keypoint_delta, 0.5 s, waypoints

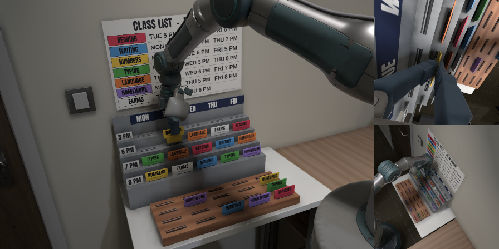R -72 407 920, -1 100 5, 34 5 -94, 1. Camera 591, -3 39 92, 100 7 0

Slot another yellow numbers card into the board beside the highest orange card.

R499514501501501495498500503
